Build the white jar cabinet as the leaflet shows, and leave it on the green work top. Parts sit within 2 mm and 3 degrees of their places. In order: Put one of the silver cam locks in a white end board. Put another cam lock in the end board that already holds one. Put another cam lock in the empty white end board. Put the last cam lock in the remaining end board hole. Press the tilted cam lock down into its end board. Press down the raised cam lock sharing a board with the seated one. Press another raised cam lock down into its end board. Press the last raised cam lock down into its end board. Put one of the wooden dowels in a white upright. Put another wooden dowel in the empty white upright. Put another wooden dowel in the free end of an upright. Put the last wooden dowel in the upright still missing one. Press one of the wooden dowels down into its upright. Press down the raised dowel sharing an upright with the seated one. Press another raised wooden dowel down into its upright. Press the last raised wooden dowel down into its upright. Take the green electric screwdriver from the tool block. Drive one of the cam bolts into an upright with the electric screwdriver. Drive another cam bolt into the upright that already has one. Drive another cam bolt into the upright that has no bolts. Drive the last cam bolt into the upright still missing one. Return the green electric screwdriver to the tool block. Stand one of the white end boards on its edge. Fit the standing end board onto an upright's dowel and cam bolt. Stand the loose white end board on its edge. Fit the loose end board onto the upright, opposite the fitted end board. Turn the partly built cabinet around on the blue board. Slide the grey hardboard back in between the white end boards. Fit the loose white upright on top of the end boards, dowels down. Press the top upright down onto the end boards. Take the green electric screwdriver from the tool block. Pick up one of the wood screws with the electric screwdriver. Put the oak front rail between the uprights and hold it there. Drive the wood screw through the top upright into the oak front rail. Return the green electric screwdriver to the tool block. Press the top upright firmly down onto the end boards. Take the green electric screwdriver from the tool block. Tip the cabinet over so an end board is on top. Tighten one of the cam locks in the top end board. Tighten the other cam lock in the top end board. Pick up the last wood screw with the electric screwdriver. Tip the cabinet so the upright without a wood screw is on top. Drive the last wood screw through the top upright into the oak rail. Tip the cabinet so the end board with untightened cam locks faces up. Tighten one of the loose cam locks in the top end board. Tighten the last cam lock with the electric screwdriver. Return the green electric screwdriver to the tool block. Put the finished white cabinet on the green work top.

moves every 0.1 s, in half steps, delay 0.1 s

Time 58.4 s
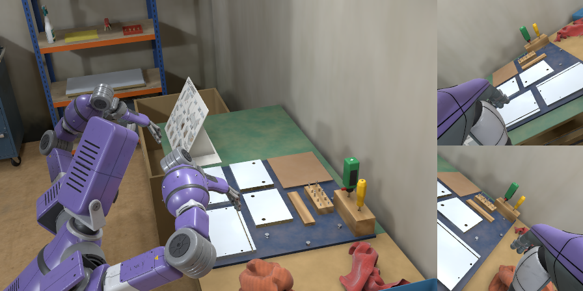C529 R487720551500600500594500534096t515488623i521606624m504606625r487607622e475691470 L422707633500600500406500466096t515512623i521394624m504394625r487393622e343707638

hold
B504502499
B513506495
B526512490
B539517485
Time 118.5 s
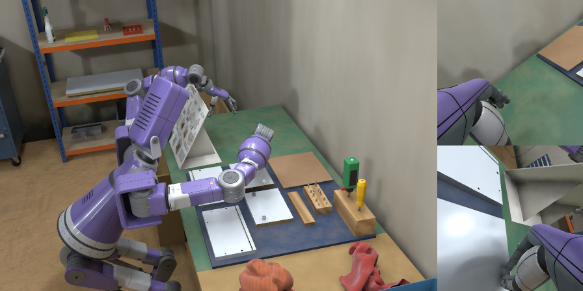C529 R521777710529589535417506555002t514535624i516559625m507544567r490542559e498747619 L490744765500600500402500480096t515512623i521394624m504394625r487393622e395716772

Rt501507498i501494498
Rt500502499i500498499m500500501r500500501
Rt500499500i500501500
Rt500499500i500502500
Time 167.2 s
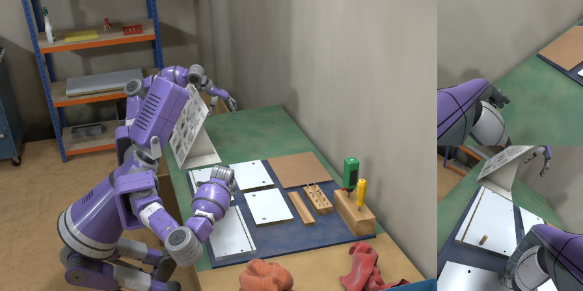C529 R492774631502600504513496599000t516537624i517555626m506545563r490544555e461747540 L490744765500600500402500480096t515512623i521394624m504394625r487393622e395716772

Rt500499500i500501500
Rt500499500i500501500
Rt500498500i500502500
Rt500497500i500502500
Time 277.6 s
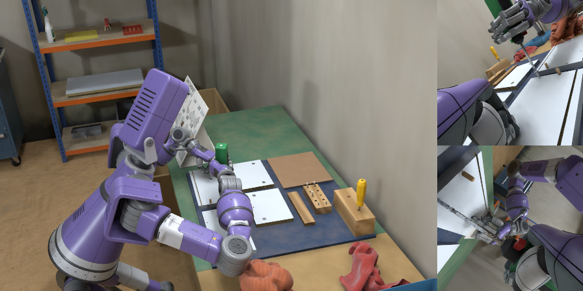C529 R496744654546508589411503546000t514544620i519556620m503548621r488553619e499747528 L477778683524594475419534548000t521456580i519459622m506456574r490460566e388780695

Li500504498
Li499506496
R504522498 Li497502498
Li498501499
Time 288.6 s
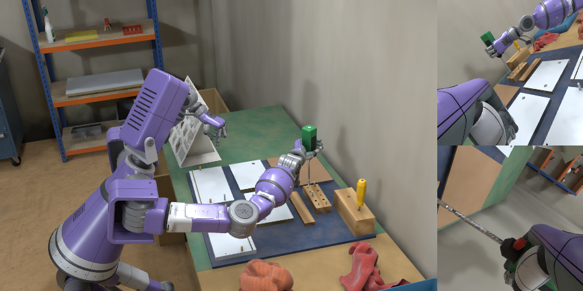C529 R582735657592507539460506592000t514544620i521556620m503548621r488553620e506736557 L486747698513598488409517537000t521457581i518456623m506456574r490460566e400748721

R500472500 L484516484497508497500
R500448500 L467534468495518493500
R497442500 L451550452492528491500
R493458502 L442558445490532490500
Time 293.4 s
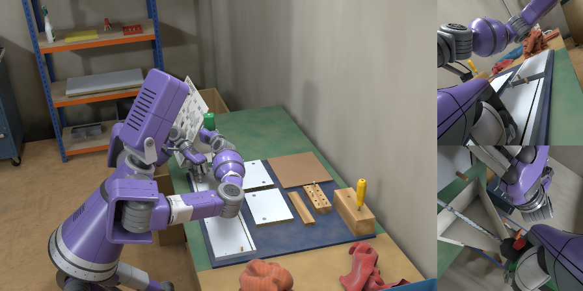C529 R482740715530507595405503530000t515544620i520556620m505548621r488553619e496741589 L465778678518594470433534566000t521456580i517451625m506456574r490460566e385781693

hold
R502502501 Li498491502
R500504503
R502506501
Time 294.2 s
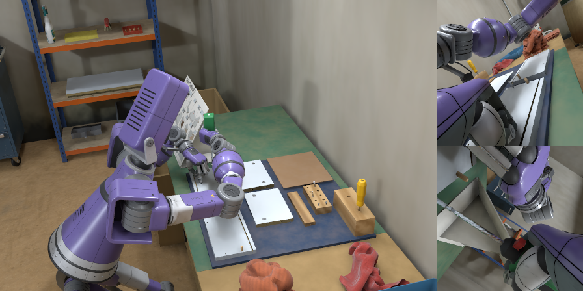C529 R482741715531507595405502530000t515544620i520556620m505548621r488553619e495741589 L465778678518594470433534566000t521456580i517451625m506456574r490460566e385781693

hold
hold
Li499494501
hold
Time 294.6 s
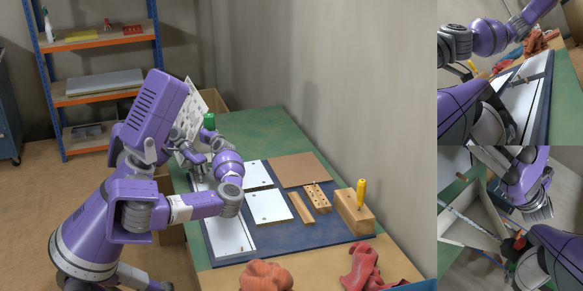C529 R482741715531507595405502530000t515544620i520556620m505548621r488553619e495741589 L465778678518594470433534566000t521456580i517450625m506456574r490460566e385781693

hold
Li499495501
hold
R502502501 L503516500i499496502
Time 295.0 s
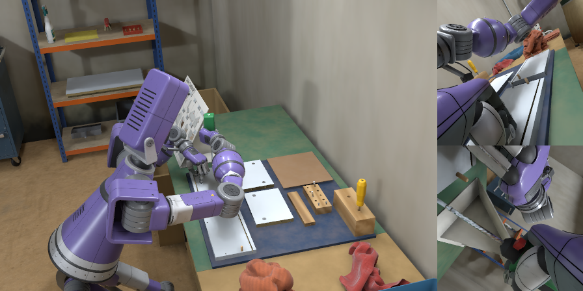C529 R482741715530508595405502530000t515544620i520556620m505548621r488553619e495741589 L466778678518594470433534566000t521456580i517450624m506456574r490460566e385781693

R502498501 Li499497502
R502494501
Li499497501
hold
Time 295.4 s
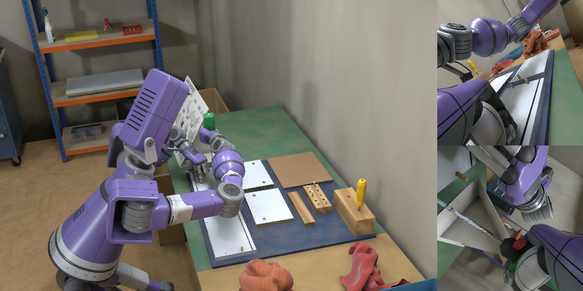C529 R482740715530507595405503530000t515544620i520556620m505548621r488553619e495741589 L465778678518594470433534566000t521456580i517451625m506456574r490460566e385781693

hold
R502502501 Li499497501
R503506503
R503508503 Li499498501
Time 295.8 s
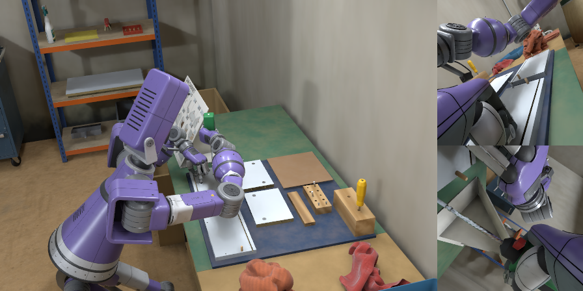C529 R482740715530507595405503530000t515544620i520556620m505548621r488553619e495741589 L466778678518594470433534566000t521456580i517451625m506456574r490460566e385781693

R502506501
hold
Rt503534479r501497499 Li500499500
hold
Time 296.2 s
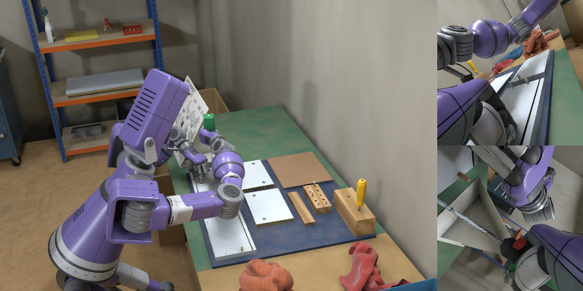C529 R482741715530507595405503530000t515544620i520556620m505548621r488553619e495742589 L466778678518594470433534566000t521456580i517451625m506456574r490460566e385781693

hold
R504504501
R504506501
hold
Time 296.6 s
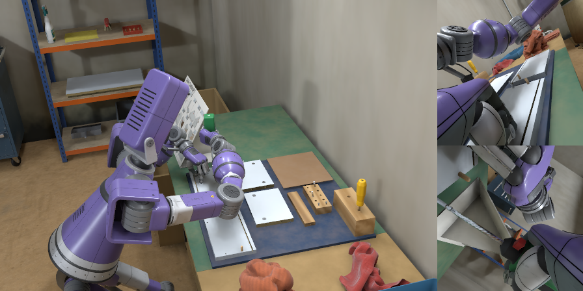C529 R482742715531507595405502530000t515544620i520556620m505548621r489553619e495742589 L466778678518594470433534566000t521456580i517451625m506456574r490460566e385781693

R502508501 Li499500500
hold
Li500501500
R502510501
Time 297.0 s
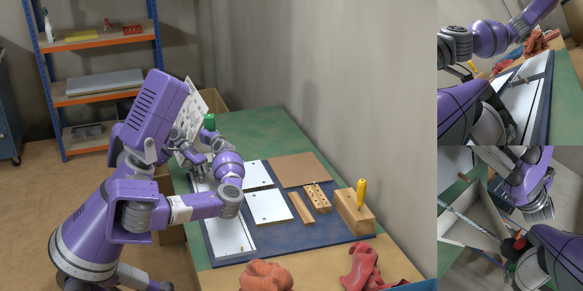C529 R482742715530507595405502530000t515544620i520556620m505548621r489553619e495742589 L466778678518594470433534566000t521456580i517451625m506456574r490460566e385781693

Li500502499
hold
Li500502499
Li500503499
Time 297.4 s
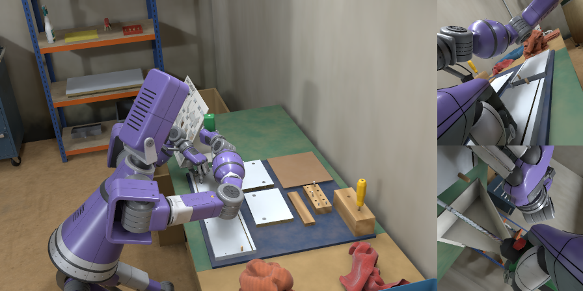C529 R482742715530507595405502530000t515544620i520556620m505548621r489553619e495742589 L466778677518594470433534566000t521456580i517451625m506456574r490460566e385781693

Li500504499
Li501505498
Li501505498
Li501506497
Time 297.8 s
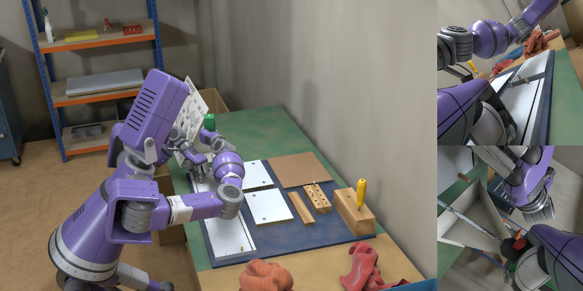C529 R482742715530507595405502530000t515544620i520556620m505548621r489553619e495742589 L466778677518594470433534566000t521456580i517452625m506456574r490460566e385781693

Li501506498
R502510501 Li501507497
Li501508497
Li502509496
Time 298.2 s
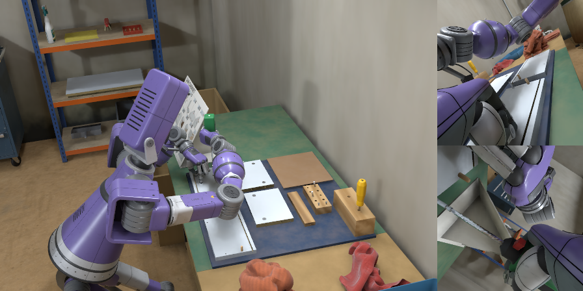C529 R482742715530507595405502530000t515544620i520556620m505548621r489553619e495743589 L466778677518594470433534566000t521456580i517452624m506456574r490460566e385781693

hold
Li502510496
hold
Li501510496
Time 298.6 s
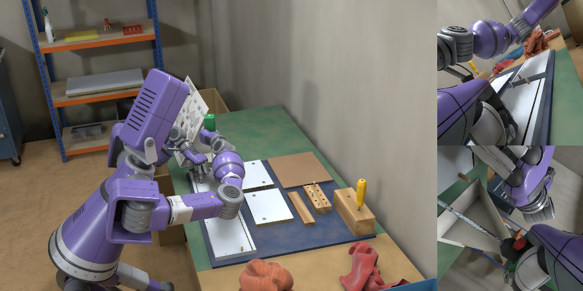C529 R482742715530507595405502530000t515544620i520556620m505548621r489553619e495743590 L466778678518594470433534566000t521456580i518453624m506456574r490460566e385781693

hold
R503510500 Li501509496
R503512500t504535478i500486495m500491495r500498500
R502514501
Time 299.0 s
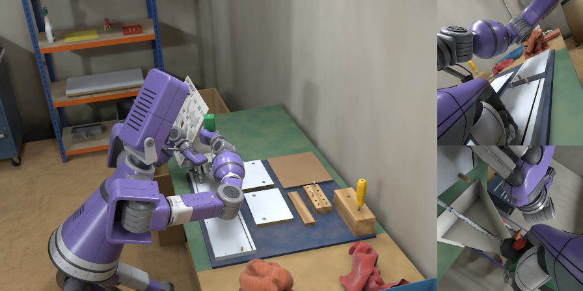C529 R482742715530507595405502530000t515544620i520556620m505548621r489553619e495743589 L466778677518594470433534566000t521456580i517453624m506456574r490460566e385781693

R502514501m500492496
R502514501m502496499r500497499
Li502509496
hold
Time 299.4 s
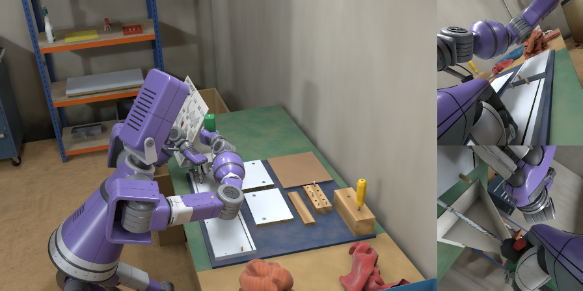C529 R482742715530507595405502530000t515544620i521556620m504548621r488554619e495743589 L466778677518594470433534566000t521456580i517453624m506456574r490460566e385781693

Rt505534479m501492496 Li502510495
R503516500m500491495
Rm500490494
Ri499486495m499488493 Li499508496
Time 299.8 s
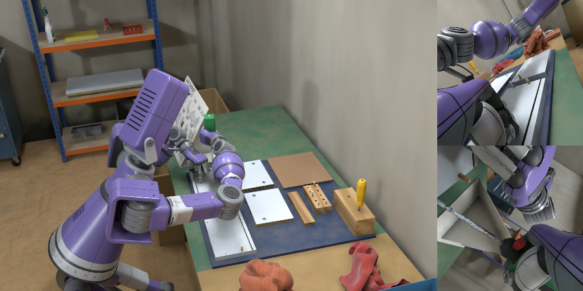C529 R482742715530507595405501530000t516543620i521556620m507548622r488554619e495743590 L466778677518594470433534566000t521456580i520457623m506456574r490460566e385781693

Rm499489494 Li499508496
R502516501m501494497 Li500509496
Li501509496
R502516501 Li500507497
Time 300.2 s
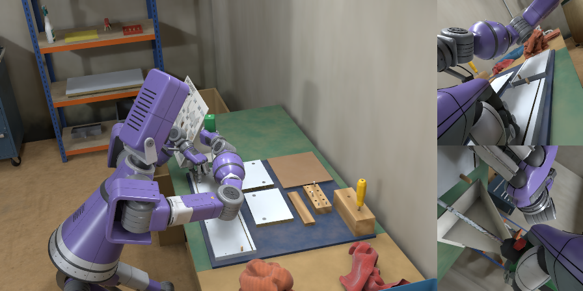C529 R482743715530507595405502530000t515544620i520556620m505548621r488553619e494743589 L466778677518594470433534566000t521456580i520459622m506456574r490460566e385781693

Rm500491495 Li502508496
Li502507496
R503518500 Li502506496
Ri500485495m501494498r501496499 Li501505497
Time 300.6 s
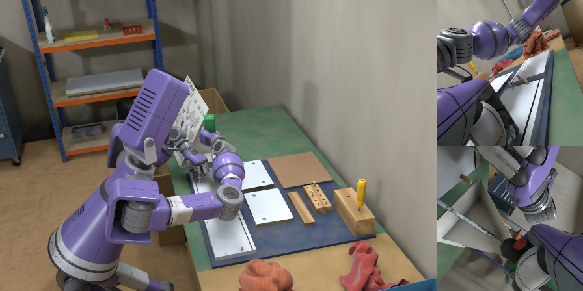C529 R482743715530507595405502530000t515544620i520556620m504548621r488553619e494744590 L466778677518594470433534566000t521456580i519460621m506456574r490460566e385781693

Li501504498
R503518503
Rm501492496 Li500504498
R503520500500502497500 Li498502499
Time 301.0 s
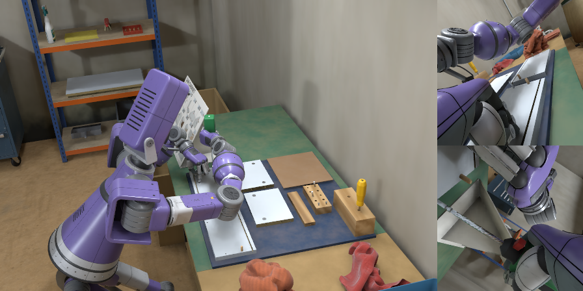C529 R482743715530507595405502530000t515544620i522557621m504548622r489554620e494744590 L466778677518594470433534566000t521456580i520460621m506456574r490460566e385781693

R503520500m500491494 Li499503498
Rt506536476m498492496r500498499 Li500502499
hold
R504520501
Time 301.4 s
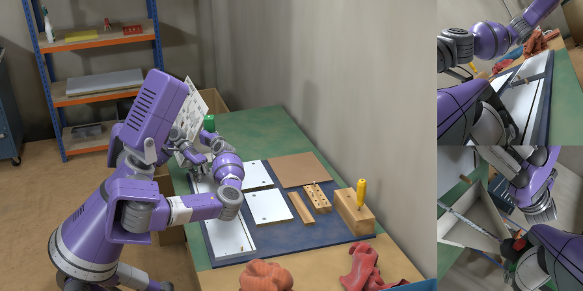C529 R482743715530507595405502530000t515544620i522557621m505548621r489554620e494744590 L466778677518594470433534566000t521456580i519460621m506456574r490460566e385781693

R504520501 Li499501499
Li499501500
hold
R503520500 Li499501500
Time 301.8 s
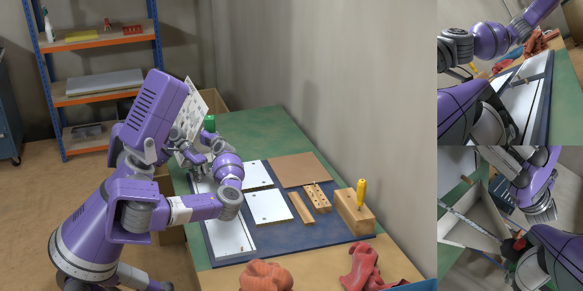C529 R482743715530507595405502530000t515544620i522557621m503548621r488553619e494744590 L466778677518594470433534566000t521456580i519460621m506456574r490460566e385781693

Li499501499
R504520501 Li499500499
R504522501
Li497496501
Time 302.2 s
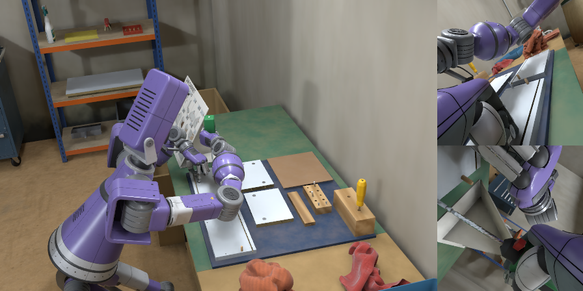C529 R482743715530507595405502530000t515544620i522557621m503548621r488553619e494744590 L466778677518594470433534566000t521456580i519460621m506456574r490460566e385781693

hold
hold
R506522499 Li497497501
Li497498501
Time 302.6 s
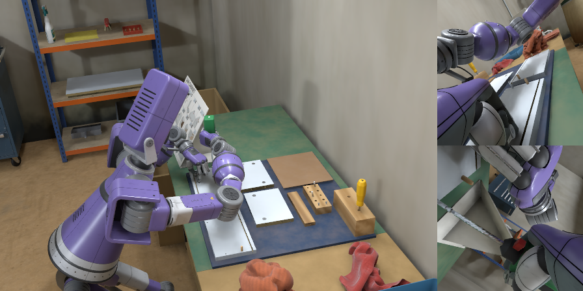C529 R482744715530507595405502530000t515544620i522557621m503548621r488553619e494744590 L465778677518594470433534566000t521456580i518459621m506456574r490460566e385781693

R504522501
R504522501 Li498499501
Li498499500
Li498499500
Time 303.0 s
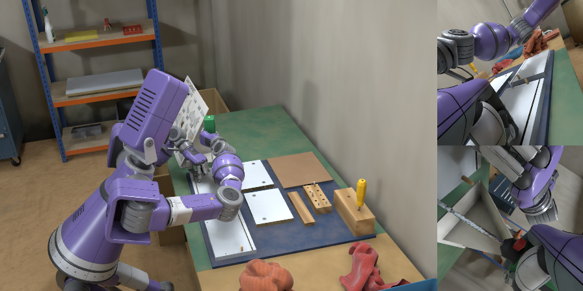C529 R482744715530507595405502530000t515544620i522557621m503548621r488553619e494745590 L465778677518594470433534566000t521456580i518459621m506456574r490460566e385781693

Li498499500
hold
Li499500500
Li499501500
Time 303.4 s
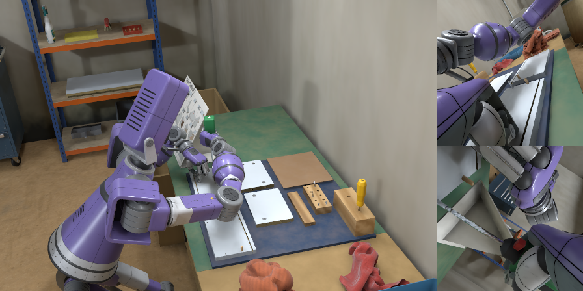C529 R482744715530507595405502530000t515544620i522557621m503548621r488553619e494745590 L466778677518594470433534566000t521456580i518459621m506456574r490460566e385781693

R504514501e504498493
R503502500e509480495
R503488500e512470495 Li499501499
R503472500e511464496
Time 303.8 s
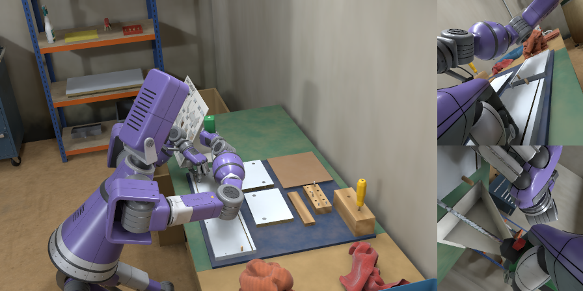C529 R482743715530507595405503530000t516544620i522557621m503548621r488553619e495743589 L466778677517594470433534566000t521456580i519460621m506456574r490460566e385781693

R507452498500502500500e514450496 L502506504i499500500
R514432496500504500500e516432493 L502486504
R535436482500510500500 L502462504i499501500
R562460463498518499500 L503442503i498496502
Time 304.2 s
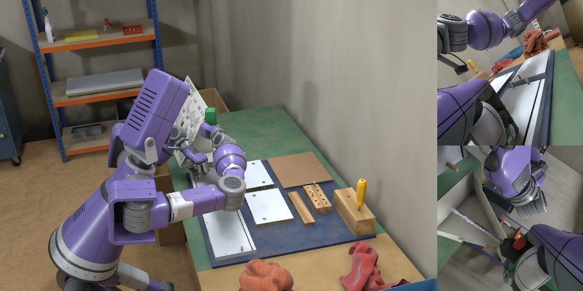C529 R484732714532506594405503532000t516544620i522557621m503548621r488553619e498733588 L466776678517594470432533566000t521456580i518459621m506456574r490460566e385781694

R586484449500524500500 L511432509503494503500i499494503
R594496445500528500500 L524426525505488507500i499494502
R592502448499526502500 L532442537506484508500
R590498450500526500500 L531470538506482508500
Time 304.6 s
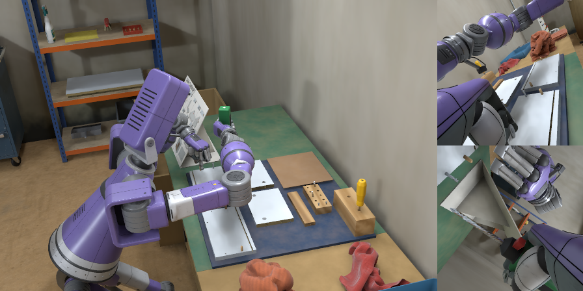C529 R503729703549506587413503548000t516544620i522557621m503547621r488553619e503721578 L469762681516595474428529563000t521456580i518454624m506456574r490460566e391773704

R593500447500528500500 L523492529506486505500
R593498447500528500500 L511500515
R592500448499526502500e501462464
R592500451497526500500e500472469
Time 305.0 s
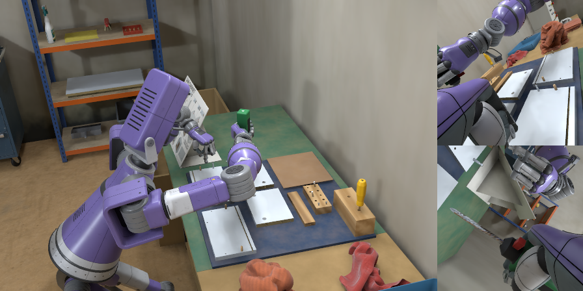C529 R522729692564506576423502564000t516544620i522557621m503547621r488553619e504710568 L473759687514596478422525558000t521456580i518455624m506456574r490460566e394767710

R597500448497528500500t504536477e498468475
R594500448499528502500
R592498448500528500500
R590500450500528500500
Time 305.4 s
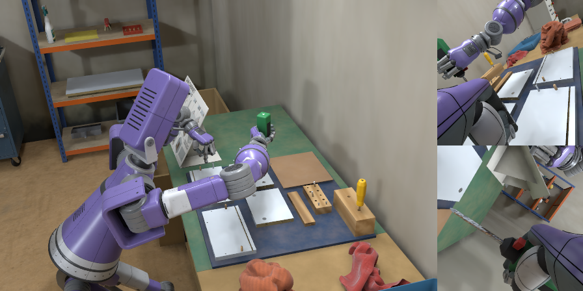C529 R543729681578506562437502578000t516544620i522557621m503548621r488553619e504705562 L473760687515596478422525558000t521456580i518455624m506456574r490460566e393767710

R593498450500528500500
R593500450499526502500
R594498448499526502500
R593500450499528502500
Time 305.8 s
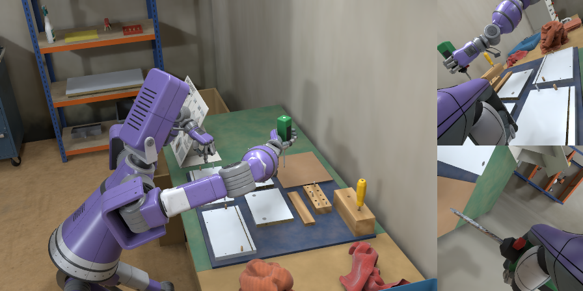C529 R560729671587506548452503587000t516544620i522557621m503548621r488553619e504702561 L473760687515596478422525558000t521456580i518455624m506456574r490460566e393767710

R593500450500528500500e501504511
R592498451500528500500e502514510
R581512455499524502500e505524509
R557526469500516500500e507528514
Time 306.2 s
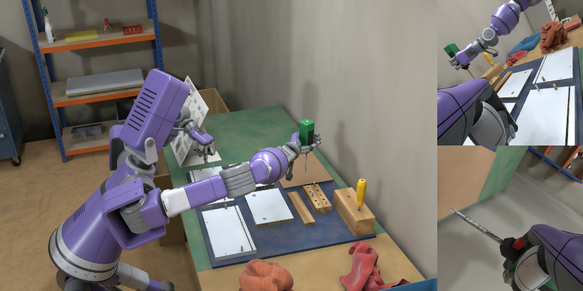C529 R583729658596506528472502596000t516544620i522557621m503548621r488553619e504703562 L473760687515596478422525558000t521456580i518455624m506456574r490460566e394767710

R532542483500510500500
R512538495
R503528500
hold
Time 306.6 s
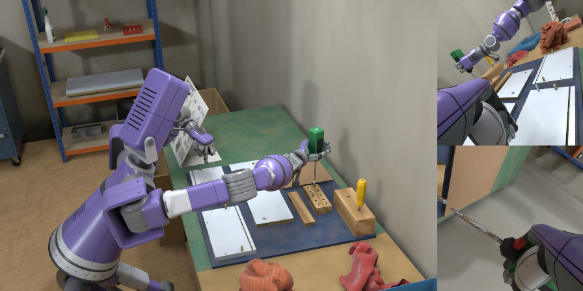C529 R589737655597506522478503598000t516544620i522557621m503548621r488553619e505709563 L473760687515596478422525558000t521456580i518455624m506456574r490460566e393767709

hold
R497498500500500503500t503536478
hold
hold
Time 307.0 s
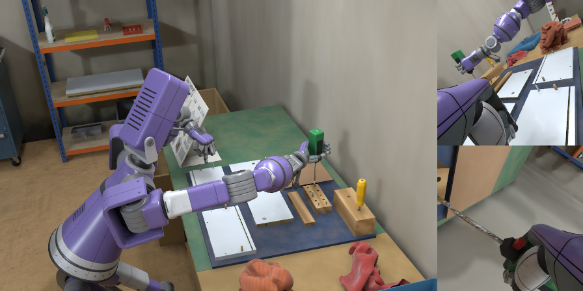C529 R589738655597506522478502598000t516544620i522557621m503548621r488553619e505711563 L473760687515596478422525558000t521456580i518455624m506456574r490460566e393767709

R495500496504500498500
R490498490509500492500
R487500487512500489500
R486500486513500490500
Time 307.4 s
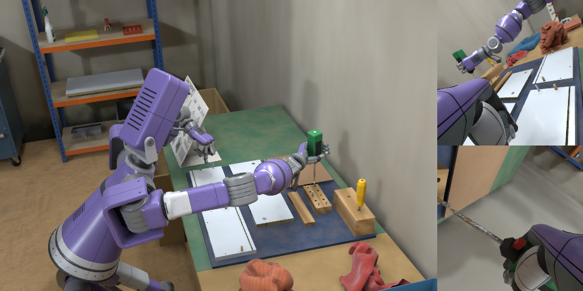C529 R588738653598502522478499598000t516544620i522557621m503548621r488553619e506712561 L473760687515596478422525558000t521456580i518455624m506456574r490460566e393767709

R485498487513500490500
R486498486512500489500
R487498487512500489500
R487500487513500490500
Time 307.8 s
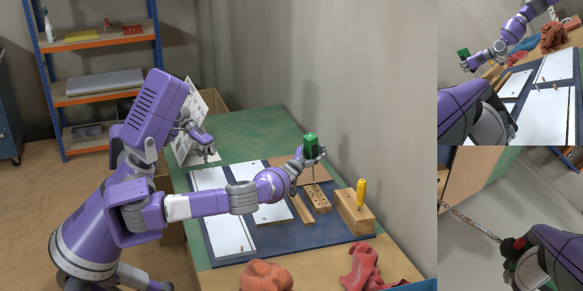C529 R585737651597492522478492597000t516544620i522557621m503548621r488553619e506716557 L473760687515596478422525558000t521456580i518455624m506456574r490460566e393767709

R486500489512500492500
R489500488509500492500
R494498492507500495500
R498498499
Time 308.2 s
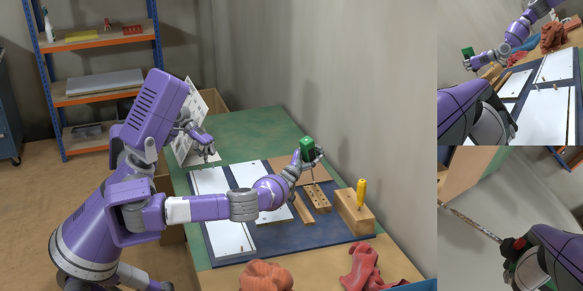C529 R582737648596483521477486596000t516544620i522557621m503548621r488553619e507720553 L473760687515596478422525558000t521456580i518455624m506456574r490460566e393767709

hold
hold
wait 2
R497498500
hold
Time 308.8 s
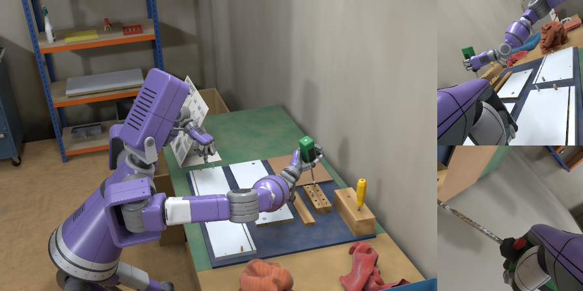C529 R582737648596483521477485596000t516544620i522557621m503548621r488553619e507721553 L473760687515596478422525558000t521456580i518455624m506456574r490460566e393767709

R498498499
hold
Rt503536477i498485495
hold
hold
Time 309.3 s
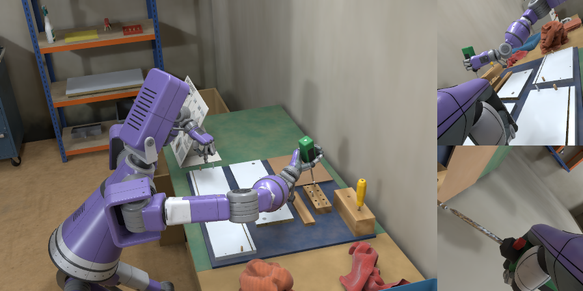C529 R582737648596483521477485596000t515544620i522557621m503548621r488553619e507721553 L473760687515596478422525558000t521456580i518455624m506456574r490460566e393767709

R501498498500500500500
hold
R501500498i499483493
hold
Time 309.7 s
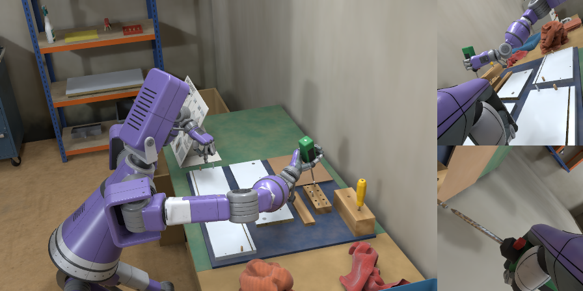C529 R582737648596482521477485596000t515544620i521557621m503548621r488553619e507721553 L473760687515596478422525558000t521456580i518455624m506456574r490460566e393767709

hold
hold
R500498497500500500500
R498500496
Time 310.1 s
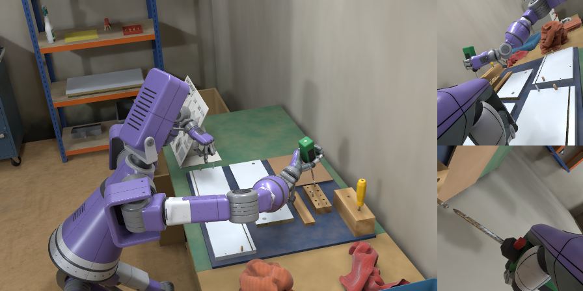C529 R582737648596482521477485596000t514544620i518557620m503547621r488553619e507721553 L473760687515596478422525558000t521456580i518455624m506456574r490460566e393767709

R498500496
hold
hold
hold
